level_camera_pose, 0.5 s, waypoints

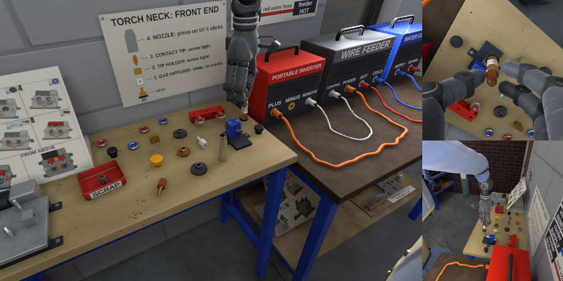R 77 321 628, 0 100 0, -50 0 -87, 20, tips 0 -22 176, 15 21 178, -15 20 178. Base. Camera 1320, -2 60 80, 100 3 0
R519580407500600500450500413020t500500500i500500500m500500500 B500500500

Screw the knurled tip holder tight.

R519580405500600500543500410020
